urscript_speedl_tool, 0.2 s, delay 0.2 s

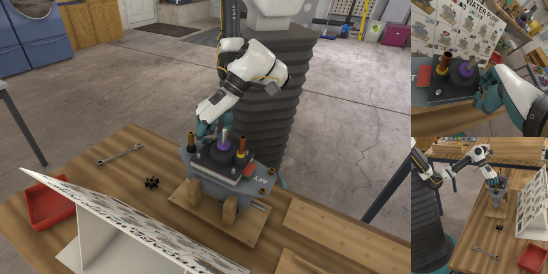R 24 370 463, 0 100 0, -90 0 -43, 5, tips 17 31 107, 18 59 109, 6 43 74, -10 40 66, -22 39 59. Base. Camera 562, 1 61 79, 100 -1 0

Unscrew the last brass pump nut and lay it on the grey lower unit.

speedl(in_tool([-0.001, -0.002, 0.002, 0.02, 0.01, -0.53]), a=5)
rq_move(255)
set_thumb([0.006, 0.031, -0.021])
set_index([0.010, -0.054, -0.025])
set_middle([-0.002, 0.002, -0.010])
set_ring([0.000, -0.001, -0.008])
set_little([0.002, 0.000, -0.008])
set_base([0.000, 0.000, 0.00])
